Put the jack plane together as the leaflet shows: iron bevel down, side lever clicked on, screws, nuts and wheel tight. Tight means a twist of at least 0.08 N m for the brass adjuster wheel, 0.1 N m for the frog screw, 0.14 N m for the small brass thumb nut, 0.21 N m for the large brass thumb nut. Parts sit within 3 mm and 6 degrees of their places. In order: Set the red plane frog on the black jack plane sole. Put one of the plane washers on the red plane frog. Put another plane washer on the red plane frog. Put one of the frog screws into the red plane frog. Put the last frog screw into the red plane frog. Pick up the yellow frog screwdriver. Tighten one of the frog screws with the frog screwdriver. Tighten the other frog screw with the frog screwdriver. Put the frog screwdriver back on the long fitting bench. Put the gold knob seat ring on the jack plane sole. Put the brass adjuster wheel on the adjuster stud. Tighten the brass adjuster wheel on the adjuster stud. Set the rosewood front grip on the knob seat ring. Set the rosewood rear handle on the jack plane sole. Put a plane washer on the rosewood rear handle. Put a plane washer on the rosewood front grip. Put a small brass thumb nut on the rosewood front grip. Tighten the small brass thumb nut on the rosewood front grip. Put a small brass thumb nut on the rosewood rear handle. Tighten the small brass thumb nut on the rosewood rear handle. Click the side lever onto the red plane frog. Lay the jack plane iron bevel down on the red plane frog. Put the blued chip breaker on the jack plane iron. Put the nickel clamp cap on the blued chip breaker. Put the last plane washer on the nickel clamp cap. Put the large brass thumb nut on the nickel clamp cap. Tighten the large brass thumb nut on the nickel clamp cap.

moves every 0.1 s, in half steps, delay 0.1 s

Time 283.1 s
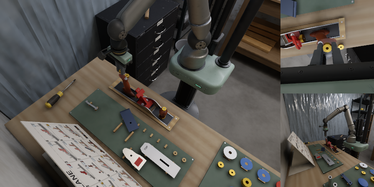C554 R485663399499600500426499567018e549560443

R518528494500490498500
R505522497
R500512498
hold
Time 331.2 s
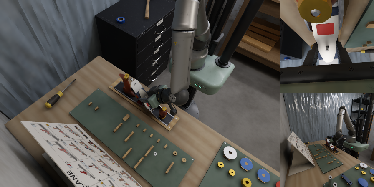C554 R511687380445571545437501422040e544572408

R500500500500500500514
R500500500500500500510
hold
hold
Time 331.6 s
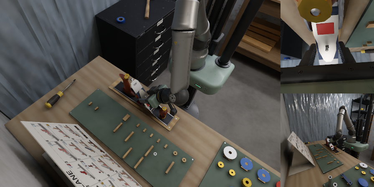C554 R511687380445571545437501422050e544572408

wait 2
R515482489
R529464471498502500469
R532466446489506494500e509494506
R527480422483512486500
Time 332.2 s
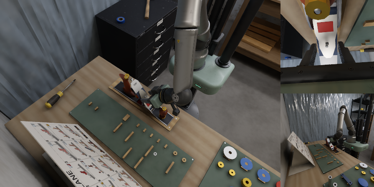C554 R515683377446571544437500423035e546570408

R520494406476518478500
R515504393471520475500
R509508391469520475500
R511510390467520474500
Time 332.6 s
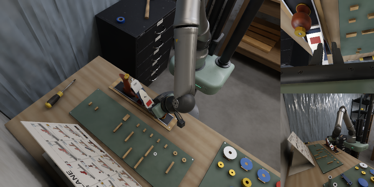C554 R520680357462585536427497431019e543573406

R511510390467522474500
R509508390467522474500
R512508388467520474500e457542481
R511512394467520474500e457546481
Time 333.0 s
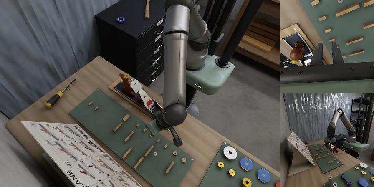C554 R522682333485597518417497445019e536581401

R505532421476516480500
R504548454486508489500
R502544480
R499528496
